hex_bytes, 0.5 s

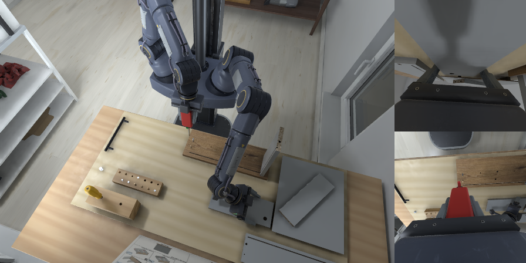R -48 751 503, -5 99 -12, 96 1 -28, 42. L 216 960 200, 68 71 -21, 30 -1 95, 100. Base. Camera 988, -1 86 51, 100 2 0

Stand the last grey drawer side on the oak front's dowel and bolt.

4D538668D800800800B5B6D383A62C7F37F26BD2EF800800800
